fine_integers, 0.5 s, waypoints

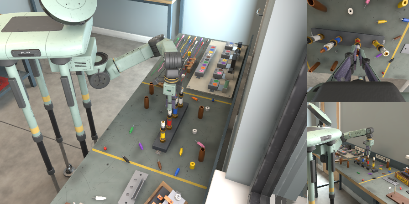R 582 -274 1023, 0 0 -100, -34 -94 0, 6. Base. Camera 444 -1230 1854, 5 76 -64, 100 -6 0
58213,-27362,102283,30942,-5355,-1,575,0,0,0

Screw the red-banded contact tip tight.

58137,-27316,102272,24825,-19228,-13,398,5,0,0
